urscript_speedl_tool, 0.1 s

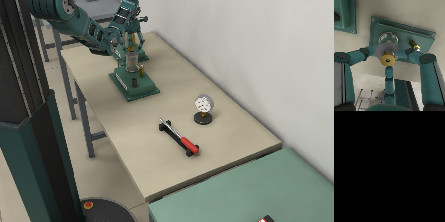R -167 724 1459, 0 100 0, 18 0 -98, 49, tips 0 -43 152, 24 14 151, -25 14 151. Base. Camera 896, 0 60 80, 100 0 0

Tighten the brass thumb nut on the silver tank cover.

speedl(in_tool([-0.006, -0.002, -0.003, 0.00, 0.00, 0.00]), a=5)
rq_move(164)
set_thumb([0.000, 0.031, 0.005])
set_index([0.000, 0.000, 0.000])
set_middle([0.000, 0.000, 0.000])
set_base([0.000, 0.000, 0.00])
